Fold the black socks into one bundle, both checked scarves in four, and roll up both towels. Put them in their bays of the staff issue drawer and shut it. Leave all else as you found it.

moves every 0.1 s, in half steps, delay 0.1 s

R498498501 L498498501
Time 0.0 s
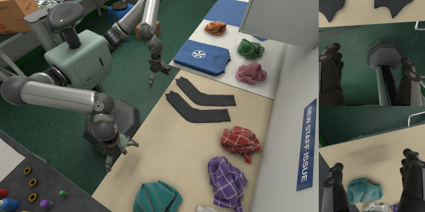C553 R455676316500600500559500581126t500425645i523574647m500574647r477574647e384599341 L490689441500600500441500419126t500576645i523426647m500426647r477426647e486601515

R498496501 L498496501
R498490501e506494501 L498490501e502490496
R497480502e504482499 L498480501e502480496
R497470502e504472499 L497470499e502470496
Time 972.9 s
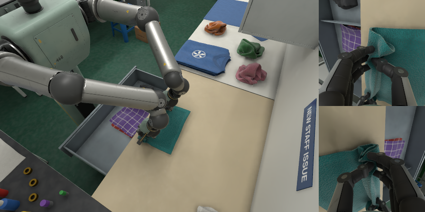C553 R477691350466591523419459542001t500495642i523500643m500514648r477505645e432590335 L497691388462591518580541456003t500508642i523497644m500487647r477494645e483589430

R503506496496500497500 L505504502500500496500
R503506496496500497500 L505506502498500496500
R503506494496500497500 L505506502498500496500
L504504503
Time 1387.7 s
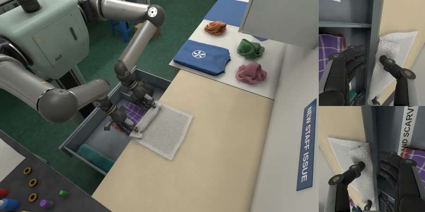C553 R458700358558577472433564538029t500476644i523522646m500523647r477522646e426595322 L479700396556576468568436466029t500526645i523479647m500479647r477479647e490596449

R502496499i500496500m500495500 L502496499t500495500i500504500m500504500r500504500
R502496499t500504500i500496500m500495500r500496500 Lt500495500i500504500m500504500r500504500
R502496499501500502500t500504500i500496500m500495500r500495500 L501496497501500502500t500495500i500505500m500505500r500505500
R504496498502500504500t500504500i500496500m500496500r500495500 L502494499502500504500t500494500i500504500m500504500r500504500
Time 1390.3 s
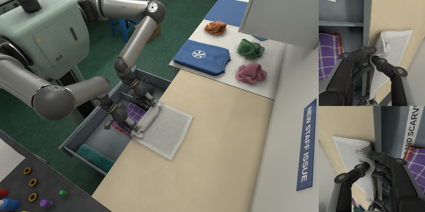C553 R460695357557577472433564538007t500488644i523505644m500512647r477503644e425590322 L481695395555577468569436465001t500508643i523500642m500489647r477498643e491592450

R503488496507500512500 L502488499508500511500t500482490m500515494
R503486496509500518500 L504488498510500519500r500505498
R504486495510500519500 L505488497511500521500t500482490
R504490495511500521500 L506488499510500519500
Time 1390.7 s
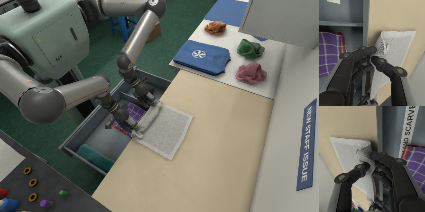C553 R461693356549584476427555541007t500488644i523505645m500512647r477503644e421586317 L482693394547584473575446461001t500507643i523501642m500488647r477498644e491588455

R506490495511500521500r500493497 L505488497510500519500
R506490495510500519500 L507490496511500521500e501480524
R506490495511500521500 L507492496511500521500e500482518
R506492495511500521500 L506492499511500521500
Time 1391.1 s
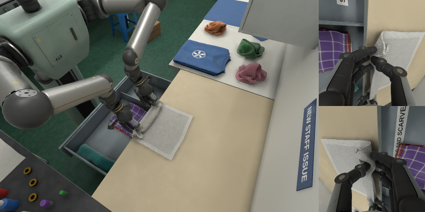C553 R462691356536592483420540544006t500488644i523505645m500513647r477503645e416583311 L483691393534592480581461457001t500507642i523501642m500488647r477498644e492584460

R504492495511498521500m500484493 L506492499511500521500
R503494494511498521500i500492496 L508492498511500521500
R503494494511500521500 L508494498511500521500r500506497
R503496494511500521500 L505494497510500519500
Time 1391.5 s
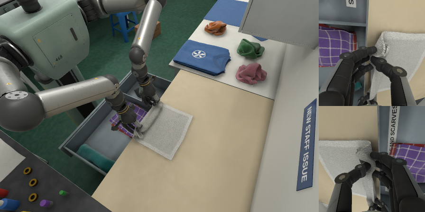C553 R464690355521597492414523546006t500489643i523506645m500513647r477504645e414581308 L484690393519597487586477455001t500506642i523501642m500488647r477498644e492582462

R504496495511500521500 L506496499510500519500
R504496495510500519500e505498506 L506496499511500521500m500517493
R503496494511500521500 L506496499511500521500
R503498494511500521500m500483493 L506496499511500521500
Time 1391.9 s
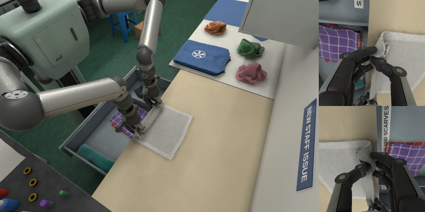C553 R465689355506600500412506547006t500489643i523506645m500513647r477504645e414581309 L486689392504600495588495453001t500506642i523501642m500488647r477498644e492582461

R503498494511500521500 L506498499511500521500i500502499
R503500494511500521500 L508500498511500521500
R503500494511500521500 L508500498512500519500
R500500496506500515500 L504498500509500513500
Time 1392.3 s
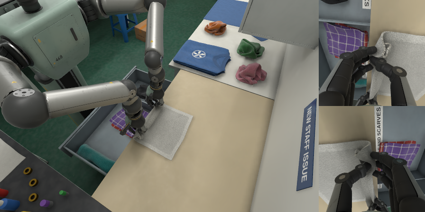C553 R466689354491599508412488546006t500490643i523506645m500514648r477504645e416582311 L487689391488599503587512453001t500506642i523501642m500487648r477498644e491583456

hold
R496500500501500502500
hold
hold
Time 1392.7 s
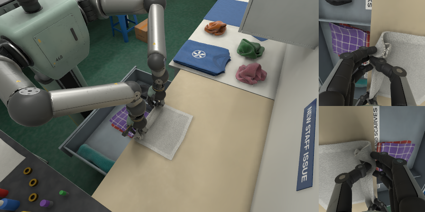C553 R467689354486598511413483546006t500490643i523506645m500514648r477504645e418583313 L487688391484599506587517453001t500505642i523501642m500487648r477498644e491583453

R502500495502500508500 L505502502504500507500
R505500493507500517500 L511502499508500516500
R508502494509500518500 L513502495509500518500
R508504494509500518500 L513502495511500517500
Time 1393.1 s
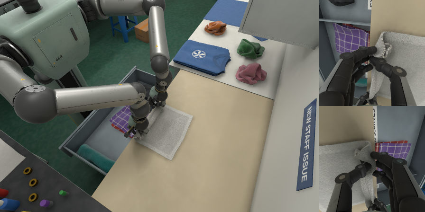C553 R468689353479597514414475545006t500490643i523506645m500514648r477504645e420584316 L489688390477597509585525454000t500505642i523501642m500487648r477498644e490584450

R505504493508500519500 L512502498511500517500
R505502493508500519500 L511500499508500516500
R505502493507500514500 L510500497507500512500
R506502495505500509500 L512502498505500506500
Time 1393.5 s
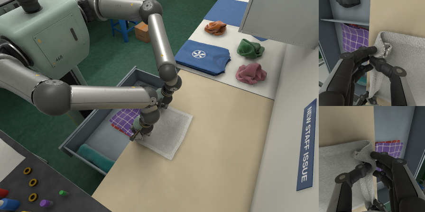C553 R470689352467592521418461542006t500490642i523506645m500514648r477504645e426587324 L491689389465592516581538455000t500505642i523501642m500487648r477498644e487587440

R503502494501500506500 L511504499504500503500t500484491
R503504494501500506500 L510504497504500503500
R505504493501500506500 L511504499504500503500e479510459
R508504494502500504500 L511504499e482506466
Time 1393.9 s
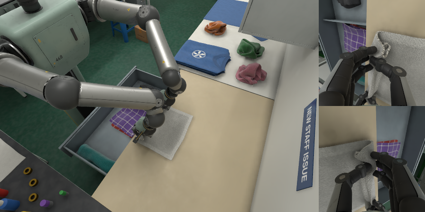C553 R472690351463590523420456541006t500491642i523506645m500514648r477504645e430589330 L494689388462591518579542456000t500505642i523501642m500487648r477498644e484589433

R506504495 L511504499e487504475
R503506494497500499500 L511506499499498498500e492502484
R503506494496500497500 L509506500498500496500e495504491
R504506495495502496500 L509506500497500495500
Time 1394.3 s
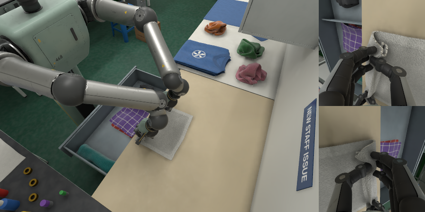C553 R474691350462590523420456541006t500491642i523506645m500514648r477504645e432591335 L496691387461590518579543456000t500505642i523501642m500487648r477498644e482589428

R504506495497502495500 L509508500499500494500
R503508494498500496500 L509508500499500494500
hold
R497502499497500499500
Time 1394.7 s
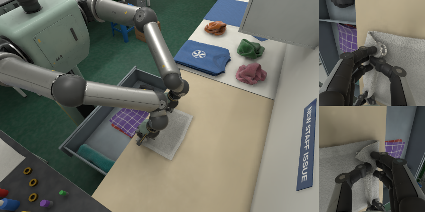C553 R476692349465591522419459541006t500491642i523506645m500514648r477504645e432592335 L498692386464592517580539455000t500505642i523501642m500487648r477498644e482589428

hold
hold
R498502496498500496500 L502502504498498496500
R502502495496500493500t500513494i500495497m500486494r500496497 L505502502496498493500t500489495i500499501m500514495r500503499
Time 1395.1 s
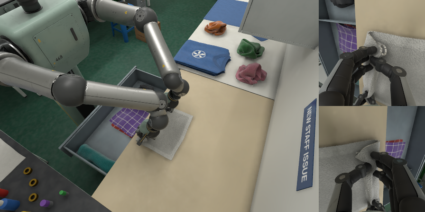C553 R476692349466591521418460542006t500490642i523506645m500514648r477504645e432592335 L498692386465592516581539455000t500505642i523501642m500487648r477498644e482589428

R502500495492502489500t500503499i500501500m500493497r500503500 L506502503496500488500t500501500i500492503m500506497r500495501
R502500495489502483500t500496502i500506501m500498498r500508501 L504500503494500485500t500507502i500489504m500503498r500492502
R500500496490502481500t500494502i500507501m500499498r500509501 L504500503492500481500t500511503i500486503m500500498r500489502
R501500497490500481500t500495502i500506501r500507501 L503500501491500482500t500509503i500492502m500502499r500493502
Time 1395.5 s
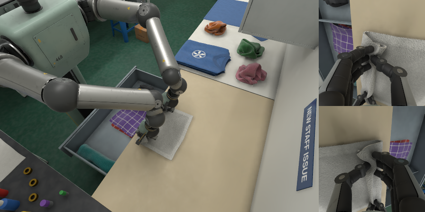C553 R478693348475595516415470544010t500488644i523510646m500515647r477510646e429590328 L500692385473595512584530454003t500508643i523494645m500488647r477492646e484587434

R501498497489500483500t500495501i500506501m500499499r500507501 L500500500492500484500t500511502i500493501m500497499r500492501
R502498499492500484500t500495501i500505501m500500499r500506501 L502498499492500484500t500506501i500497500m500498500
R504500498493500486500t500497500i500505500r500506500 L502498499493500486500i500496500m500496500r500493500
R502500499493502486500i500505500m500500499 L501498497493500486500t500501500m500497500
